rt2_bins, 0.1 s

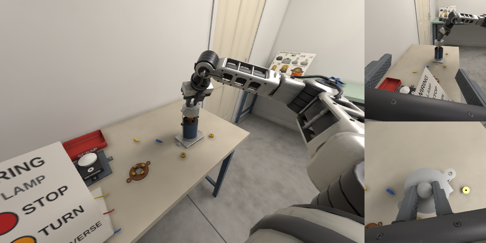R 529 -318 219, 50 -10 -86, -19 -98 0, 25. L 331 315 444, 46 -87 -18, -87 -40 -29, 110. Base. Head -29 36. Camera 117 -43 475, 71 -39 -59, -49 -87 0

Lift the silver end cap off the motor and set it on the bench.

0 129 126 136 128 128 128 255 128 128 128 128 128 128 0 128 128 128 128 128
